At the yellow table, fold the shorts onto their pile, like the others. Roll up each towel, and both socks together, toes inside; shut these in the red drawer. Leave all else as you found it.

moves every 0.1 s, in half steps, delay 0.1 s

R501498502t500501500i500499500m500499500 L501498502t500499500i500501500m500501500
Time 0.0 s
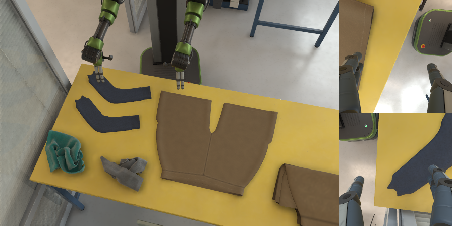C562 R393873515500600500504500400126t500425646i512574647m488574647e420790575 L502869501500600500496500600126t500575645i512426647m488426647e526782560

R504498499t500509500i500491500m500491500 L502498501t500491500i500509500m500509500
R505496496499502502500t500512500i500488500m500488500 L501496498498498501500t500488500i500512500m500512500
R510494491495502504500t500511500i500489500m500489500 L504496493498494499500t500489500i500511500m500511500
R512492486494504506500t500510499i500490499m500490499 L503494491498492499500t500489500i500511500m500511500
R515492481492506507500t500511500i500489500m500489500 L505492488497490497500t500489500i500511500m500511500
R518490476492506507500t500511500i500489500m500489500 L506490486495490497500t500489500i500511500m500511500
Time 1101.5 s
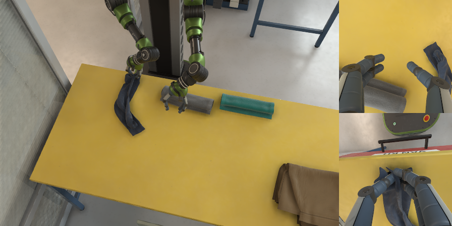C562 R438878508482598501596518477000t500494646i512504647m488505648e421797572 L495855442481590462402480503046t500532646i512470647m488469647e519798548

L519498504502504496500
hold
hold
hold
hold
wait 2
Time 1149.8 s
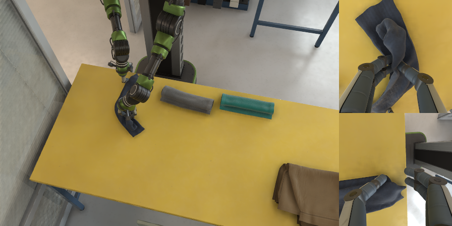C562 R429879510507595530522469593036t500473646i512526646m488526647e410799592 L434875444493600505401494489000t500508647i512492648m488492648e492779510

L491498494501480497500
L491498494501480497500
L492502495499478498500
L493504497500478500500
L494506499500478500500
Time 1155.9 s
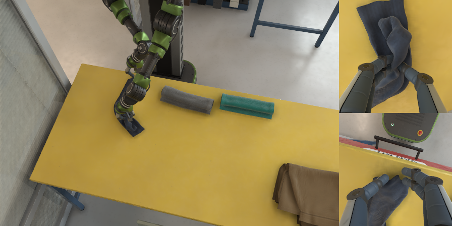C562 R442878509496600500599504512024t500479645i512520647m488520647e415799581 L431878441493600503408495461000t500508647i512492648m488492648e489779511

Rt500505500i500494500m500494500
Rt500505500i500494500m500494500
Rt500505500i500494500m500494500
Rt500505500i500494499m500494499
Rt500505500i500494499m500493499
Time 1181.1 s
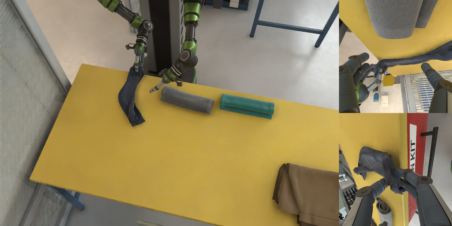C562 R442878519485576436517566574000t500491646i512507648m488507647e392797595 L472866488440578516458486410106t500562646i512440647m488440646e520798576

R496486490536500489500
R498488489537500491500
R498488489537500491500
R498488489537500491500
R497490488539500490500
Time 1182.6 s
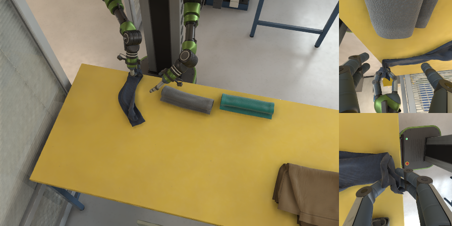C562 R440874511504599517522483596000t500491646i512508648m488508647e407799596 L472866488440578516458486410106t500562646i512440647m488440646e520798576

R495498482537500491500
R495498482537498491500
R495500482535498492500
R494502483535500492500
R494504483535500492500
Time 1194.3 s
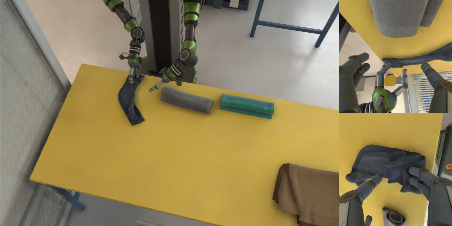C562 R438875501490589456520545587054t500463646i512535646m488535647e399797602 L472866490442579520455489411106t500562646i512440647m488440646e520798577

L486500556516522485500
L484502557516524485500
L482502554516524485500
L479502549514524484500
L477502546513524483500
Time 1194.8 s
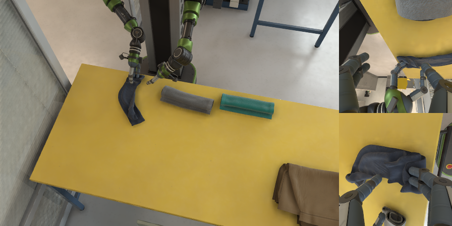C562 R438875501490589456520545587054t500463646i512535646m488535647e399797602 L469866503455581538440505420106t500562646i512440647m488440646e522798577

L475506542512526481500
L472512539513528480500
L472520534513528480500
Rm500503500 L472526530510526482500
L477534524507518489500
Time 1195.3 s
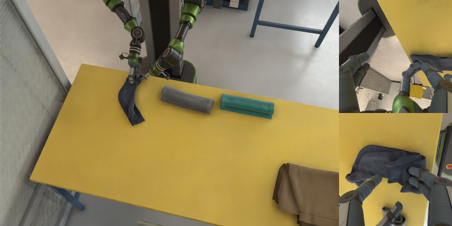C562 R438875501490589456520545587054t500463646i512535646m488535647e399797602 L463869511476582552428521434106t500562646i512440647m488440646e522799570

L483536518503512493500
L491534513
L495528508
L498518504
L499510503
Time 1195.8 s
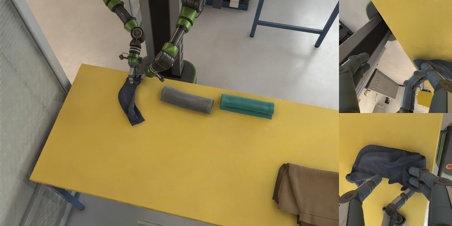C562 R438875501490589456520545587055t500463646i512535646m488535646e399797602 L461875514483581556425526440106t500562646i512440647m488440646e521799566

hold
hold
Rm500502501
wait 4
Rm500502500
Lt500499500
hold
hold
hold
R499486503503500501500
R498474504506500498500
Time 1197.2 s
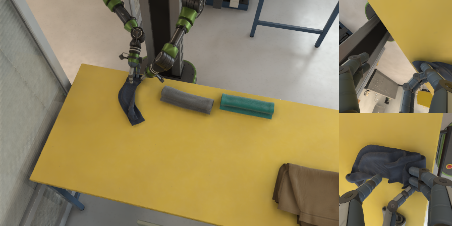C562 R438875501490589456520545587054t500463646i512535646m488535647e399797602 L460876514482581555425525439105t500561646i512440647m488440646e521799566

R500470507514500496500 Lt500501500
R499476510520500494500m500501500
R502484515529502493500m500499500
R505492518533500493500
R507496522537500491500
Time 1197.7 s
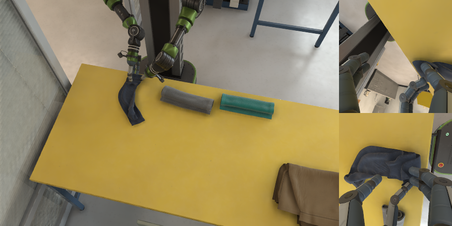C562 R438871503492594466521535591055t500463646i512535646m488537647e398797604 L461876514483581555425525439105t500562646i512440647m488440646e521799566

R508498523539500490500m500499500
R505498523539500490500
R505498523537500491500
R506500520537500491500
R506500520535500492500
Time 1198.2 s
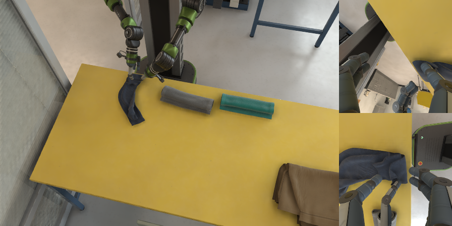C562 R439871509499600495523505597055t500463646i512535646m488535647e403798601 L461877514483581555425525439105t500562646i512440647m488440646e521799566

R506500517531498492500
R504500514522498493500
R503500508514500496500
hold
hold
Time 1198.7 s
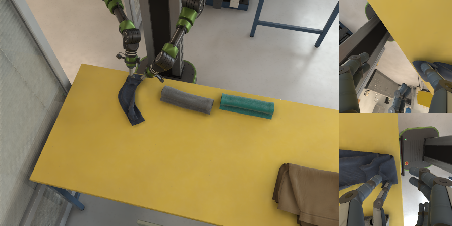C562 R440871512503599513522487597055t500463646i512535646m488535647e405798598 L461877514483581555424525439105t500562646i512440647m488440646e521799566

hold
R503500508
R505500516
R508502521
R509504522
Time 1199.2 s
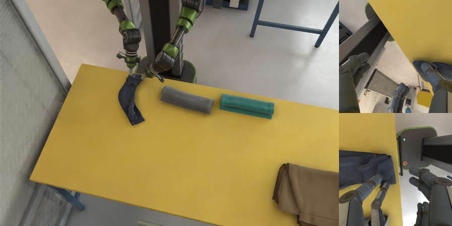C562 R441871513503599514523486596055t500463646i512535646m488535647e405798598 L461877514483581555424525439105t500562646i512440647m488440646e521799566

R508508521502500499500
R508510516
R506512510503500498500
R505514504503500498500
R502514496504500500500
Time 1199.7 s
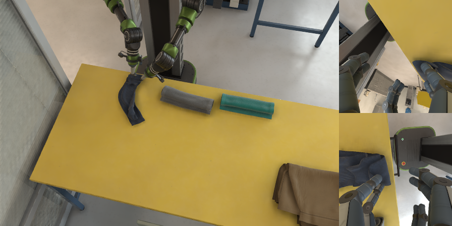C562 R442873516504599515522485596055t500463646i512535646m488535647e404798600 L461877514483581555425525439105t500562646i512440647m488440646e521799566

R499514491
R493510485
R491508482
R489506483
R491508489
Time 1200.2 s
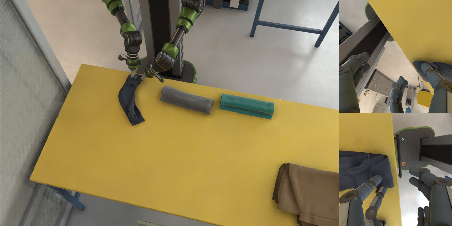C562 R441876513504598517522483596055t500463646i512535646m488535647e406798596 L461877514483581555424525439105t500562646i512440647m488440646e521799566

R494510494
R496510498
R498508501
hold
hold
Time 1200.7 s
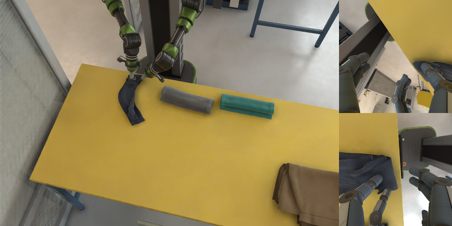C562 R440877512504599517522483596054t500464646i512535646m488535647e407799596 L461877514483581555424525439105t500562646i512440647m488440646e521799566

hold
L501490502
L503480501
Rt500499500 L506468498
L508462495500498500500
L512464490499494503500
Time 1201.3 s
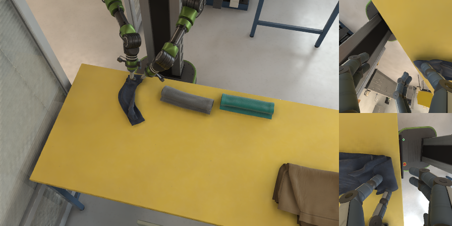C562 R440877512504599516522483596054t500464645i512535646m488535647e407799596 L461874514483581556425525439106t500562646i512440647m488440646e521799567

L516470485497490507500
R499502503497500499500 L520478480496482512500
R502504506494500502500 L523482476492478514500
R502506511488500503500 L523486473492474517500
R503506512483500504500t500498500 L523488469492472517500
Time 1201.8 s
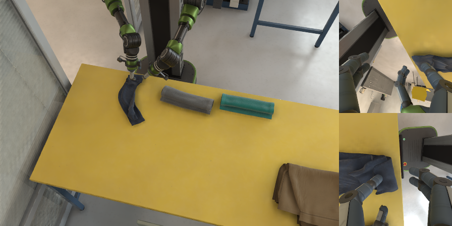C562 R440878512504599515522485596054t500464645i512535646m488535647e406798597 L464868510474581552429520432106t500562646i512440647m488440646e522799571

R504508517479500504500 L523494469492474517500
R504508517475500506500 L520496468489476516500
R505510518474500507500 L519498467488478515500
R505508516473500505500 L518500465487480513500
R505510516473500505500t500501500 L516500462487480513500
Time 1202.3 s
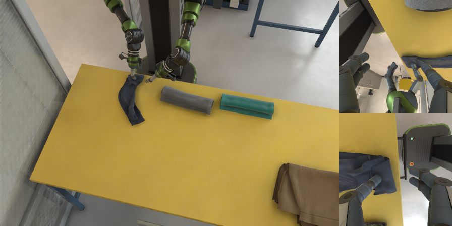C562 R441879515500600500523500597056t500462645i512535646m488535647e402797602 L468867503455580540441507420106t500562646i512440647m488440646e522798576

R504510514473500505500 L515500460486480511500
R504510514471500507500t500502500 L516500459484480512500
R504510514471500507500 L514500458483482511500
R504510514471500507500 L512500464485484510500
R504510514471500507500 L508500471488488507500
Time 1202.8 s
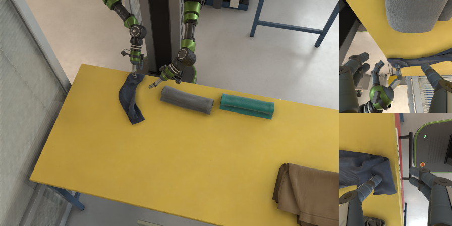C562 R442881517495597478522523595055t500463645i512535646m488535647e394796604 L472867493443579522454492412106t500562646i512440647m488440646e520798578

R504510514471500507500t500502500 L505500482
R503510512469500508500
R503510512470500509500
R505510511472500508500
R505510511471500507500
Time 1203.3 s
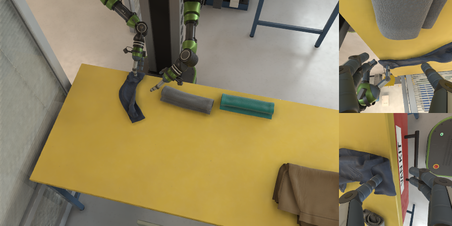C562 R442883519490591459521542588054t500464645i512535646m488535647e391796601 L473867490440578517458487410106t500562646i512440647m488440646e520798578

R505510511471500507500
R505510511471500507500
R502508511471500507500
R502508511471500507500
R502510511472500508500t500501501
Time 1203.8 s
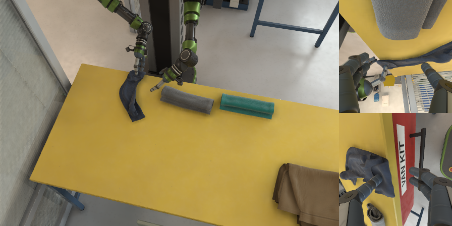C562 R443885521486580441519560577054t500464645i512535646m488535647e393797595 L473867490440578517458487410106t500562646i512440647m488440646e520798578

R504510510472500508500
R504510510472500508500
R504508510474500507500t500501500
R504508510475500506500
R503506508480500506500t500501499
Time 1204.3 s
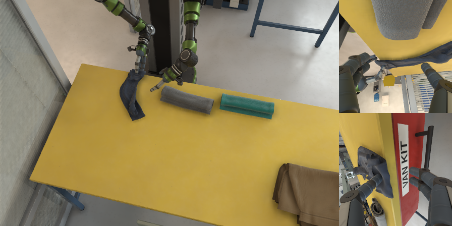C562 R443887522483565426515576563054t500464646i512535646m488535647e401799589 L473867490440578517458487410106t500562646i512440647m488440646e520798578

R502504506485500502500
R499502503491500501500
R501500502496500500500
hold
hold
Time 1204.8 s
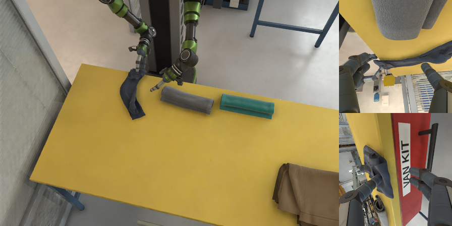C562 R443887523482556419513583555054t500464645i512535646m488535647e409799587 L473867490440578517458487410106t500562646i512440647m488440646e520798578

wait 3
L498498501
R498500501
hold
Rt500500499
hold
hold
L492500503501502497500
Rt500500501 L482500505504506495500
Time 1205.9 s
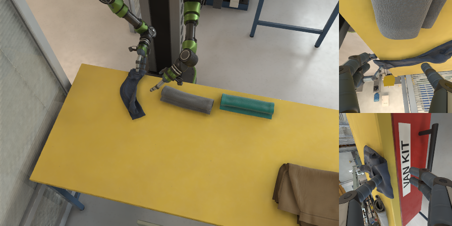C562 R443887523481556419513583555054t500464645i512535646m488535647e409799587 L472867490440578517458487410106t500562646i512440647m488440646e520798578

L468500506508510490500
L455502507512514485500
L446502508513518483500
L440504510513520480500
L438506511513520480500
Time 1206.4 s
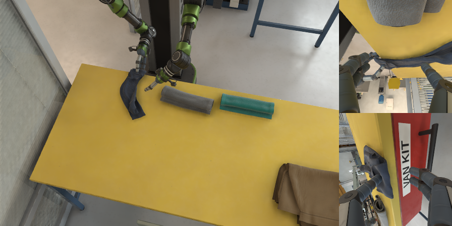C562 R443887523481556419513583555054t500464646i512535646m488535647e409799587 L465867491449582527449497414106t500562646i512440647m488440646e521798573

L436506512512520478500
L434508516513520475500
L430510516512522474500
L431514518512522474500
L437516516509520477500
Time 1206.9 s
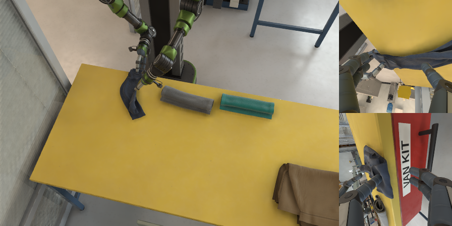C562 R443887523481556419513583555054t500464646i512535646m488535647e409799587 L451870494469585542438515423106t500562646i512440647m488440646e518799561

L452524514506514484500
L465530513
L479532508
L488530507
Rt500501500
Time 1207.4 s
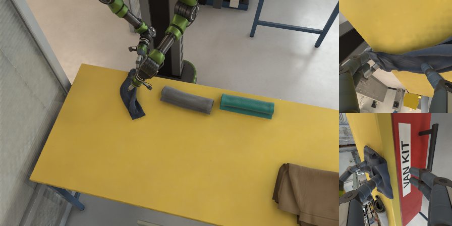C562 R443887523482556419513583555054t500464646i512535646m488535647e409799587 L443876496480586547434524429106t500562646i512440647m488440646e511798551

L499510503
hold
hold
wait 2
R501496502 L500502500
R501494502 L499502498
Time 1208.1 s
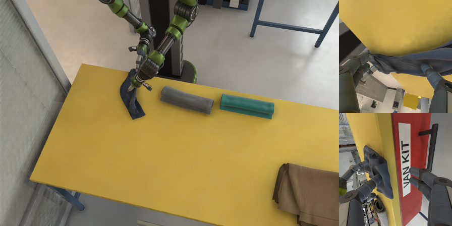C562 R443887523481556419513583555054t500464646i512535646m488535647e409799587 L442877496480586547434523429105t500562646i512440647m488440646e511798551

R501492502 L500502496
L498502494
L499502491
R500496500 L498502489
Rt500499500 L499502487
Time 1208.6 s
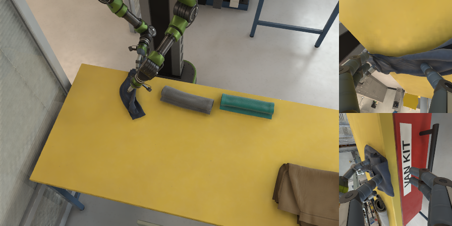C562 R443886523482556419513583555054t500464646i512535646m488535647e407799587 L442877495479586547434523429105t500561646i512440647m488440646e511798550

L498502485
L496502483
L496502483
L497502481
L496502479
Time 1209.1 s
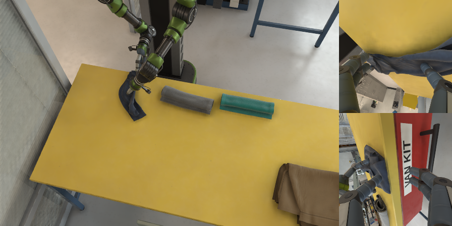C562 R443886523481556419513583555054t500464646i512535646m488535647e407799588 L441877492479586547434523429105t500561646i512440647m488440646e509797547

L497502481
L496502483
hold
hold
hold
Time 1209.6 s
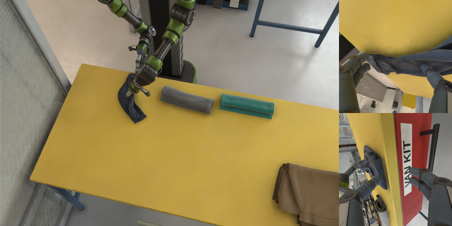C562 R443886523481556419513583555054t500464646i512535646m488535647e407799588 L440877488479586547434523429105t500561646i512440647m488440646e507797543

Lt500502499
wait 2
L501490502
L501478502t500501500
L503466501
L507460500t500500501
R502494503503500501500 L517462501500498500500t500499501
